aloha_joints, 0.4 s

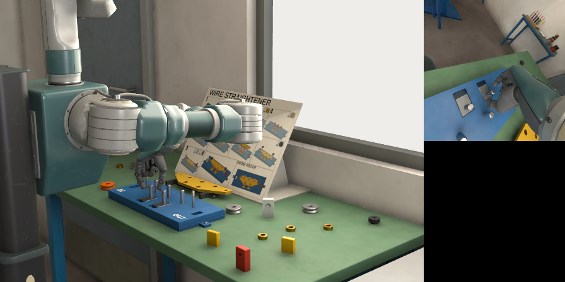R joints 83 7 -96 83 114 -59 -53, 421 196 65, -2 -2 -100, -51 86 0, 20, tips 15 23 124, 15 72 125, 6 43 71, -10 41 64, -22 40 57. Torso joints 667. Base. Camera -621 -1182 602, 66 71 -23, 73 -68 -2
[1.455, 0.122, -1.677, 1.452, 1.995, -1.023, -0.933, 0.21, 0.015, 0.023, 0.124, 0.015, 0.072, 0.125, 0.006, 0.043, 0.071, -0.010, 0.041, 0.064, -0.022, 0.040, 0.057, 0.667, 0.000, 0.000, 0.000]

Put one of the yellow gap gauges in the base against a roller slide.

[1.546, 0.365, -1.684, 1.735, 2.000, -0.984, -0.812, 0.26, 0.014, 0.019, 0.124, 0.015, 0.075, 0.125, 0.006, 0.043, 0.074, -0.010, 0.040, 0.066, -0.022, 0.040, 0.059, 0.665, 0.000, 0.000, 0.000]
